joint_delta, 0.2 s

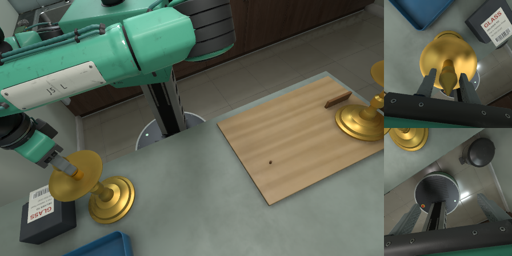R joints 112 54 -77 135 -58 101 -94, 348 -203 267, 0 1 -100, 0 -100 -1, 110. L joints 116 5 -98 81 116 -89 43, 555 -83 261, 0 1 -100, -52 -85 -1, 45. Torso joints 553. Camera 772 263 642, -59 -9 -80, 3 99 -13

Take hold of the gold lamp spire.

L529496461501533528780500
